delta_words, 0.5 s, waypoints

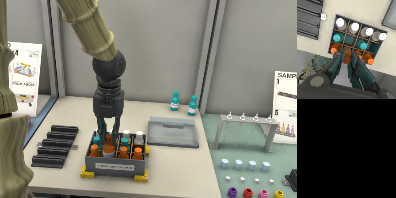R -85 500 684, 0 100 0, 100 0 -2, 19. Camera 639, 3 47 88, 100 -7 0

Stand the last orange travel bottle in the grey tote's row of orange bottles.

R down 44 near 1 tipright 1 close 19
